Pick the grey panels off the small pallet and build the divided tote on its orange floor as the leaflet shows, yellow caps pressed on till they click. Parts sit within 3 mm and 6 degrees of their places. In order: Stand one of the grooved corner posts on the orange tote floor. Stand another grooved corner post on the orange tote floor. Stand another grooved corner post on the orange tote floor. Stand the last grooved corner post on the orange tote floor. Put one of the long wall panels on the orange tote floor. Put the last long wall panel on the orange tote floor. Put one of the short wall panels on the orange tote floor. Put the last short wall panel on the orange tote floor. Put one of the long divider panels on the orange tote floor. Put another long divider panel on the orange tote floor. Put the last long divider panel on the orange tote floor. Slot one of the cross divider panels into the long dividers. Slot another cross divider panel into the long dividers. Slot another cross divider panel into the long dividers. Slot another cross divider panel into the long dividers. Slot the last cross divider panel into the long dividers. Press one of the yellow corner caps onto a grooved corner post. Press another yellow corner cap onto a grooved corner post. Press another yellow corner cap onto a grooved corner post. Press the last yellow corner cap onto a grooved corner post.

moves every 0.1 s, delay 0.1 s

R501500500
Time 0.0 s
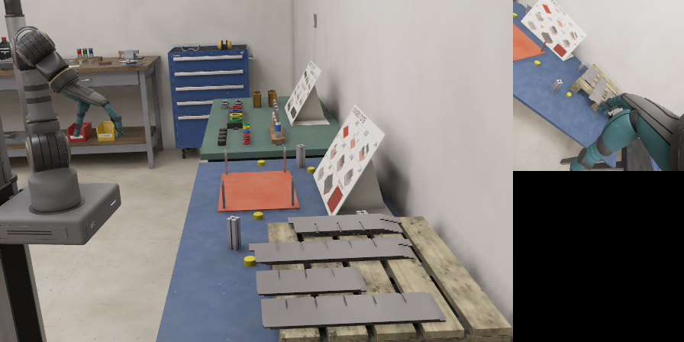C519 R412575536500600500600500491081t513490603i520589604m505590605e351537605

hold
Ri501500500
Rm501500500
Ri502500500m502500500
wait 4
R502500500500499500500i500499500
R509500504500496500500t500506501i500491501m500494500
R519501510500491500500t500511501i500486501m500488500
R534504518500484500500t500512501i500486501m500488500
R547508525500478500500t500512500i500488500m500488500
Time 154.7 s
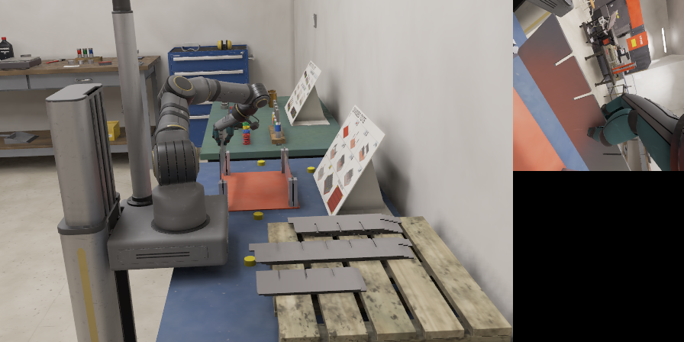C519 R468624684489591540401491491000t513533604i519544605m505544604e444570616

R501500499498499499500
R501501499497497498500
R501503499
R501504499t500511496m500495498
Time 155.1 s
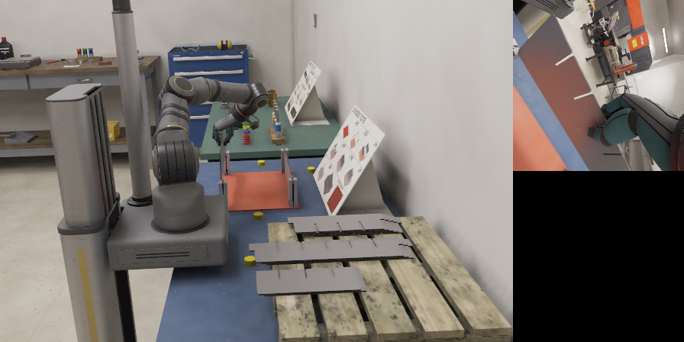C519 R468625684489592537401492489000t513533604i519544605m505544604e445571617

R501505499
R501505499
R501504499
R501503499500499500500
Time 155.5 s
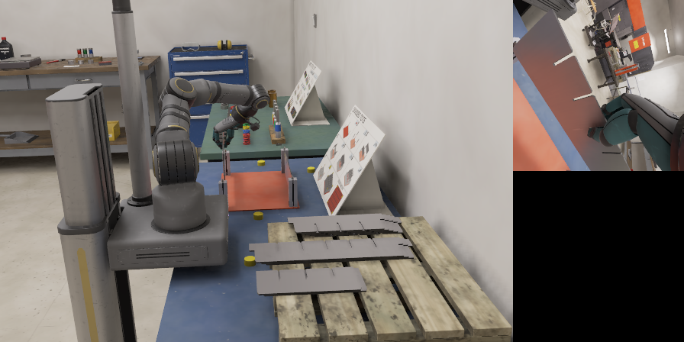C519 R468627684489592537401493489000t512533604i519544605m506544605e445571617

R500503500
R500504500500500500500
hold
hold
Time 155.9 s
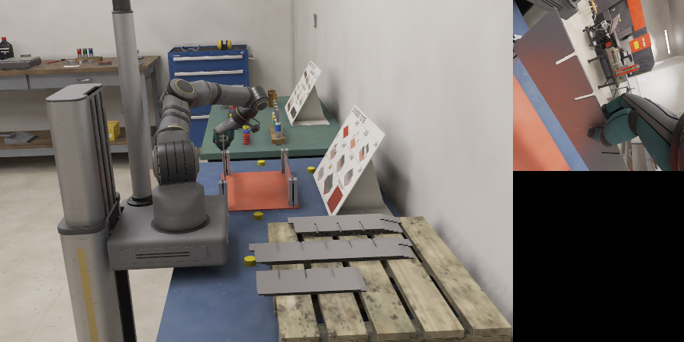C519 R468628684489592537401493489000t512533604i519544605m506544605e445572618

hold
hold
R500495498501501500500
R501490498503502501500
R501487497504503502500
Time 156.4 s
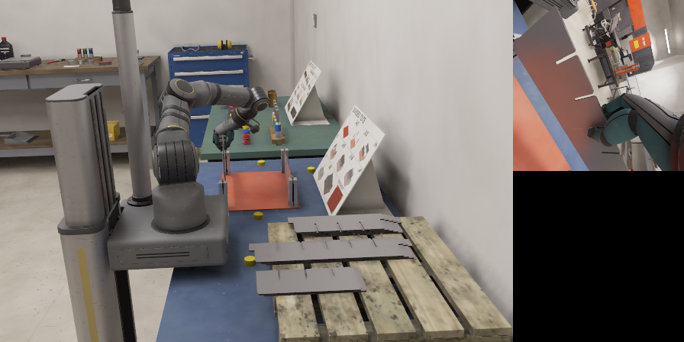C519 R468628684489592537401493489000t512533604i519544605m506544605e445572618

R501487497505503503500
R501491498504502502500
hold
R501497499
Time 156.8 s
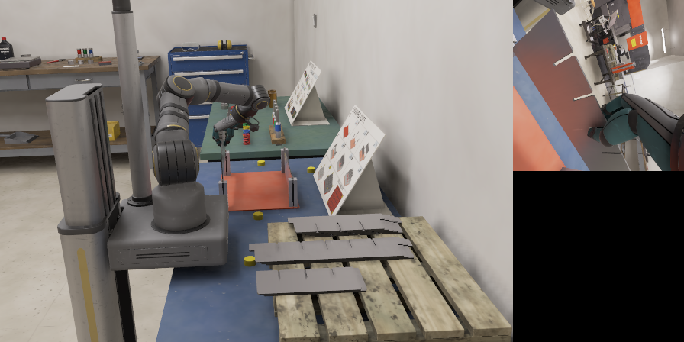C519 R468625684488590542401491492000t512533604i519544605m506544605e444570616

hold
hold
R500500499499500500500t501512496i499495498m499494497
R500501499498500500500
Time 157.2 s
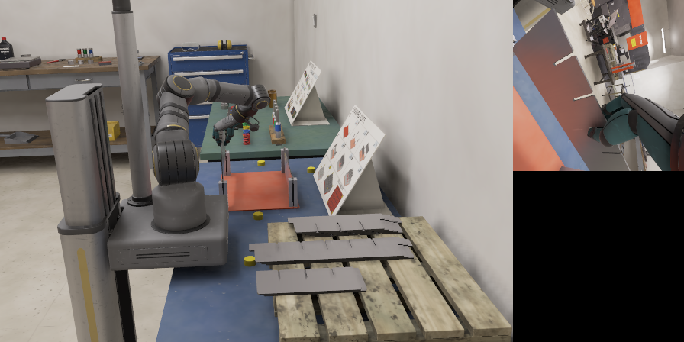C519 R468624684488590542401491492000t512533604i519544605m505544605e444569616

R500503499
R501504499
R502505499
R502504499
